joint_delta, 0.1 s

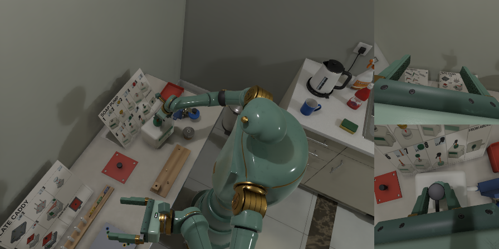R joints 25 34 -31 100 50 -99 -101, 505 -296 228, 47 -14 -87, -30 -95 -1, 32. L joints 13 82 31 135 -153 80 5, 421 413 748, 99 12 -7, 9 -92 -38, 110. Torso joints 527. Base. Camera 250 591 1578, 5 -54 -84, -98 -20 7

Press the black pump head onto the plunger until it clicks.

R500496493476489525487468 L501510493498501493511500 B500500500
